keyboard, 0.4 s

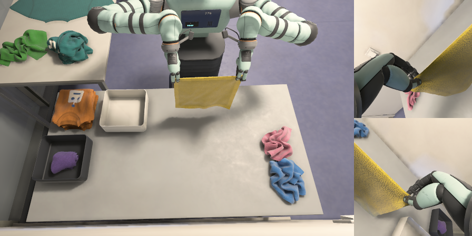R -26 706 503, 1 100 0, 3 0 -100, 0, tips 17 34 104, 19 47 106, 3 43 103. L 220 707 509, 0 100 0, -2 0 100, 0, tips 14 -34 103, 18 -47 105, 3 -46 104. Base. Camera 1797, -3 91 42, 100 3 0

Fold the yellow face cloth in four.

R> f28 s3 L> f28 s3
